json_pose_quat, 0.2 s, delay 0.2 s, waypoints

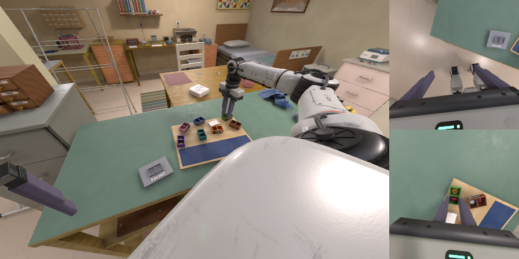R 390 -632 52, 0 0 -100, -96 29 0, 31. L 350 106 225, 0 0 -100, 0 -100 0, 128. Base. Head -48 43. Camera 125 -62 495, 48 -54 -68, -75 -66 0
{"right": {"position": [0.390, -0.632, 0.052], "rotation": [0.000, -0.596, 0.803, 0.002], "gripper": 0.031}, "left": {"position": [0.350, 0.106, 0.225], "rotation": [0.000, 1.000, 0.000, 0.000], "gripper": 0.128}, "base": [0.000, 0.000, 0.000], "head": [-0.844, 0.754]}

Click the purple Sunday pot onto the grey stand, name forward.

{"head": [-0.843, 0.754]}
